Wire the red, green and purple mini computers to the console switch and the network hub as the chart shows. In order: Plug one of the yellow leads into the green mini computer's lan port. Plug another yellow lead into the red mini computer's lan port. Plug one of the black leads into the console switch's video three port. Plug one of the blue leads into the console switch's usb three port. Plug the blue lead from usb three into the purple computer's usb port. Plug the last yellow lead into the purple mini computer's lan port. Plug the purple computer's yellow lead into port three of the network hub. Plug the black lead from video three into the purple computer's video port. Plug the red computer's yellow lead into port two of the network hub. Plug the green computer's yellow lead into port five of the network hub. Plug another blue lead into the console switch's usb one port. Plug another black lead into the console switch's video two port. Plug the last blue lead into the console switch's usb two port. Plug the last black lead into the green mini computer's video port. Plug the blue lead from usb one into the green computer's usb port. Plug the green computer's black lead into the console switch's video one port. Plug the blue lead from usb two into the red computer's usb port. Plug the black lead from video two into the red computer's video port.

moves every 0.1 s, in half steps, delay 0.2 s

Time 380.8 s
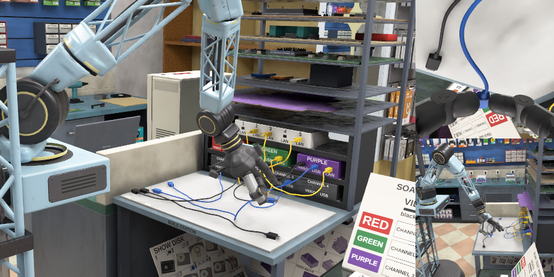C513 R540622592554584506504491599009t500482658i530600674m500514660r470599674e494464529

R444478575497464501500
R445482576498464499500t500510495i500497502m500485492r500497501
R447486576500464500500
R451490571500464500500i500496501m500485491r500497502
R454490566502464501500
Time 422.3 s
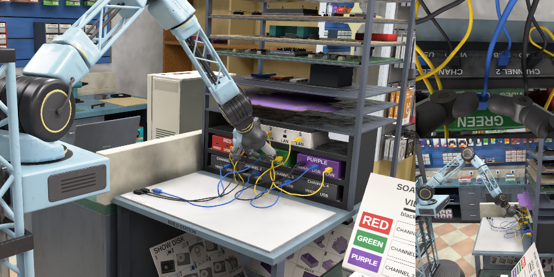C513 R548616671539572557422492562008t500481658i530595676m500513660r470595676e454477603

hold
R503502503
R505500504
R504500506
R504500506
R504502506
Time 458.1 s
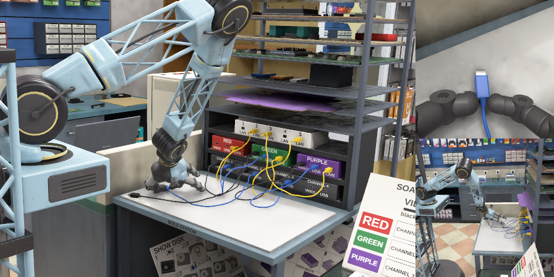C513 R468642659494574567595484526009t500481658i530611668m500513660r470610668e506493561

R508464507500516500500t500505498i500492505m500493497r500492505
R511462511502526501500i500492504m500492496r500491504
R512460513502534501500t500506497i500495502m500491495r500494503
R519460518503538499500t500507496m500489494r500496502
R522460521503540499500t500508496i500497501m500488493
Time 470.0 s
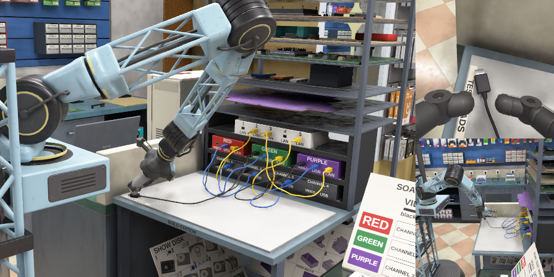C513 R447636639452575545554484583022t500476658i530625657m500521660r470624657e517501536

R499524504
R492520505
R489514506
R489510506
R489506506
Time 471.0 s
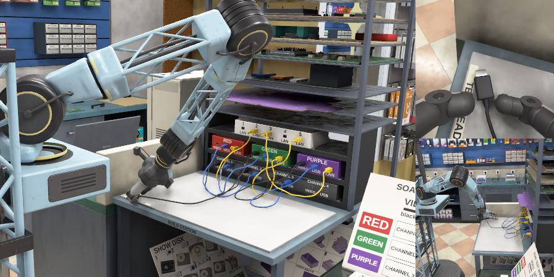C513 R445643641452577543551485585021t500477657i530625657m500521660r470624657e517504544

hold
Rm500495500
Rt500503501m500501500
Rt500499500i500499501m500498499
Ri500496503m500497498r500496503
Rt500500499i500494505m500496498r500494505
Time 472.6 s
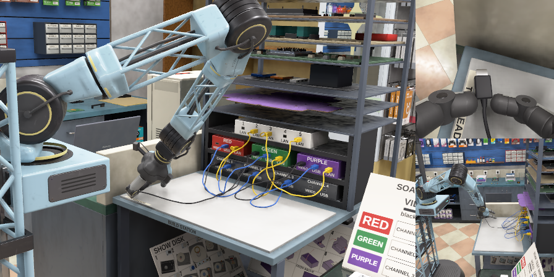C513 R444636641453577543552485584013t500480657i530606670m500516660r470607670e514496542

R507438509496532500500i500493504r500492504
R512440513496534500500i500495502m500492496
R518444520496534499500t500506497i500496502m500490495
R523448524497534497500t500507496m500488494r500498501
R532450529497534497500t500508496m500487493
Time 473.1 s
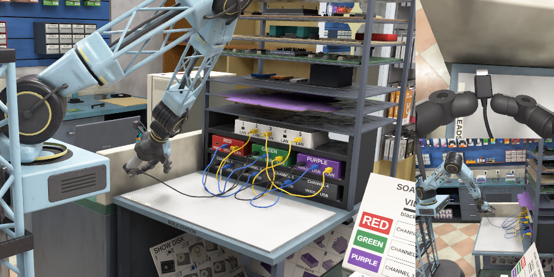C513 R446620644465578551572488568013t500480658i530596676m500516660r470596676e501475542

R538454536500536496500t500509495m500486492
R542458542500536494500r500499500
R544464547501534492500t500510495m500485492
R550468553502534490500
R556472556504534491500
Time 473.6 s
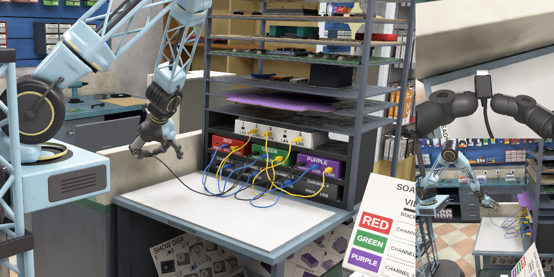C513 R456608653485580558590486542013t500480658i530595676m500516660r470595676e483459548

R555476557505534491500
R556484560505534491500
R556490562505536491500
R553494563507536492500
R550498560507536494500
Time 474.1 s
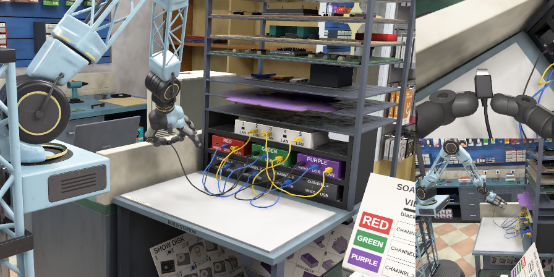C513 R470602668508578562597480513013t500481658i530595676m500517661r470594676e467453562

R550504555508536497500
R546508554508536497500
R542512552508534497500
R536512550507534498500
R535516548506536500500
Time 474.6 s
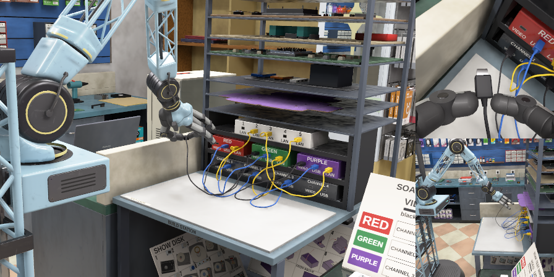C513 R483602682527574561596478484013t500481658i530595676m500517661r470594676e460455575

R534518545506536502500
R530520544505536504500
R529520541505536504500
R528522539505534504500
R524522537503532503500
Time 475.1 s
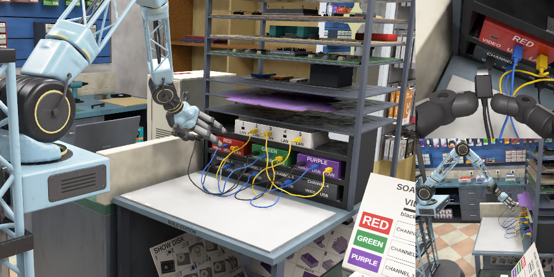C513 R493606696545572553585483451013t500481658i530595676m500517661r470594676e450464593

R522520532503530503500
R518518531503524503500
R517518528501518503500
R518518526499512502500
R519514524500504500500
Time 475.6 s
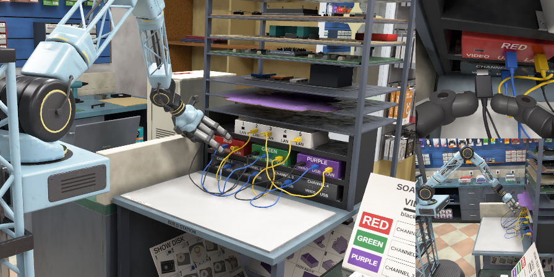C513 R499611704554572543570489430013t500481658i530595676m500517661r470594676e447473603

R512508513t500508496m500487493
R507502505t500505497i500499500m500491495r500499501
Rm500492496
hold
Ri500501500
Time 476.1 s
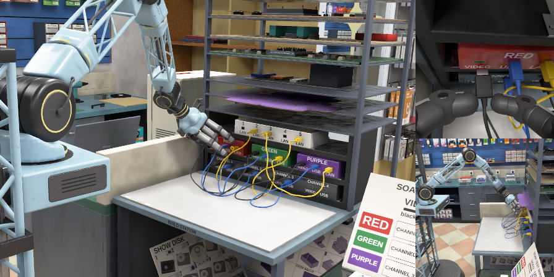C513 R502613708555573541568489428013t500481658i530594677m500517661r470594676e448476605

R501502503
R504504506499498502500
R505506508497496501500
R507506509
R503504508
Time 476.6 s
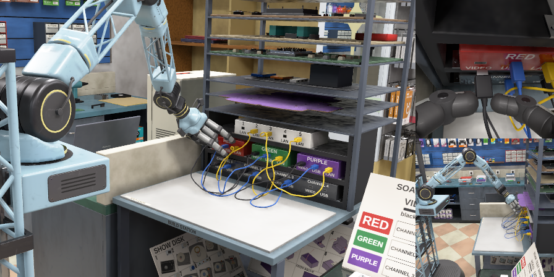C513 R503614709555573541569489428013t500481658i530595677m500517661r470594677e449477606

R504500506
R505498504
R505498504
R502500505
R502500505
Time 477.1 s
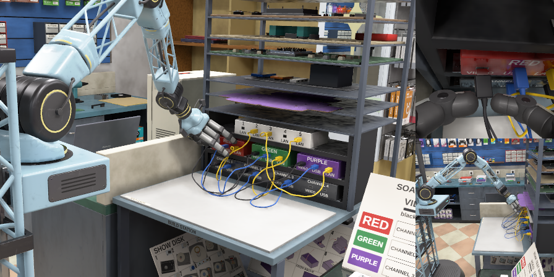C513 R504615711554573541570488429013t500481658i530595677m500517661r470594677e449479607

hold
Rm500491495r500501499
Rt500506497m500489495
Rt500507497m500488494
R504500501t500509495i500501499m500484491r500502499
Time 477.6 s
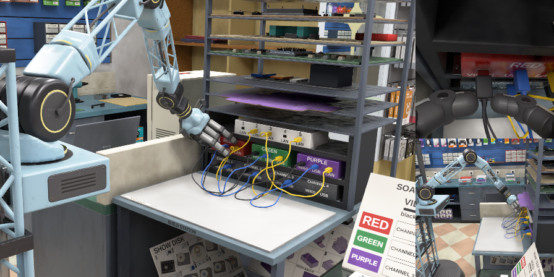C513 R504615712554573541570488429013t500481658i530595677m500517661r470594676e450479607

R505498504t500514492i500503498m500477486r500503499
R508498507500502500500t500517490i500502499m500473482r500502499
R507498509500504500500i500501500
R508498512500504500500i500499501r500499501
R510498512500506500500i500498501
R512500513m500472482r500498501
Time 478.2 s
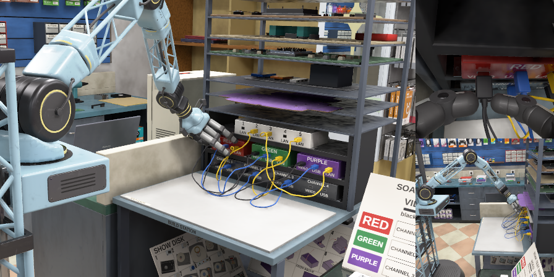C513 R504614712555574540568488428012t500481658i530597676m500517660r470596675e450480607

R514500514501504498500
R514502514
R514500514
R516502515
R516502515
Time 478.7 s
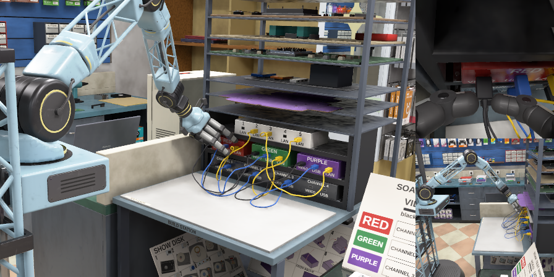C513 R505614714556573538566488426013t500481657i530595676m500517660r470594676e450481608

hold
hold
R506500507
R498498499500500500500t500512493m500477487
Rt500504498m500492497
Rt500500499m500500499
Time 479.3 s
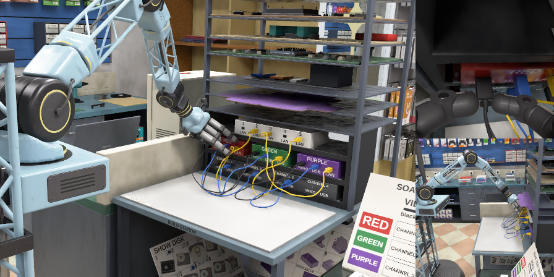C513 R505614713556573538566488426013t500482657i530595676m500517661r470594676e450481608

Rt500499500m500501500
R500500500m500502500
R498500499t500498500
Rt500497500m500503500
Ri500515492r500515492
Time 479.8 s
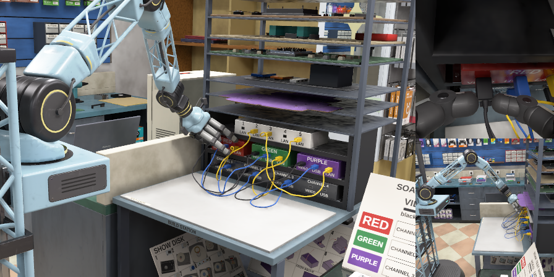C513 R505614713556573538566488426014t500481657i530595676m500518661r470594676e450481608

Ri500517491m500501499r500517491
Ri500521487r500517490
Rt500498501i500516489m500501500r500516489
R495496496i500513490m500501500r500514490
R491492490i500508493r500511491
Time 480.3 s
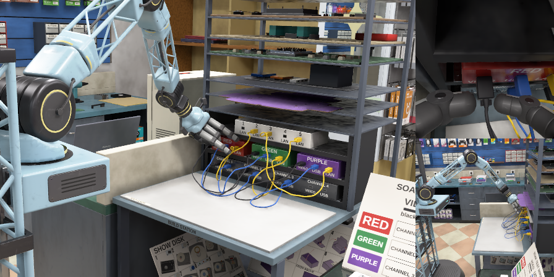C513 R505614713556573538566488426018t500478657i530611668m500520660r470609669e450481608

R484486485i500504496m500501500r500506495
R479482481t500499500i500502498
R474478477i500503497
R474476477i500503497e478470485
R482484485i500505496
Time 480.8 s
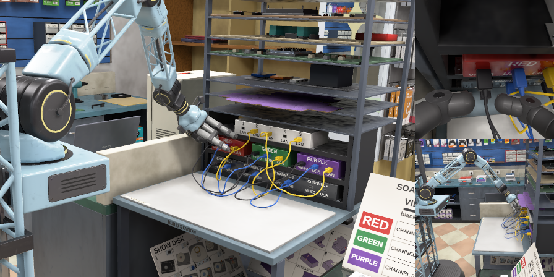C513 R501611710556573539566488426021t500477658i530621661m500521660r470624657e447475605

hold
hold
hold
R489486483
R479472466
